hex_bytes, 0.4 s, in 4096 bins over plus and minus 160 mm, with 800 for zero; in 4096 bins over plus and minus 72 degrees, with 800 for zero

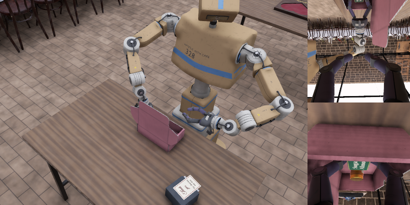R 34 1243 1061, 35 89 -29, 63 0 78, 46, tips 0 -32 146, 0 31 146. L 201 994 935, -75 24 62, -64 0 -77, 26, tips 0 21 146, 0 -21 147. Base. Camera 1282, 2 71 71, 100 -3 0

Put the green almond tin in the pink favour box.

84C80289E8008008009338006FE833800963856800800800800800800CBA800800800800800800800800800
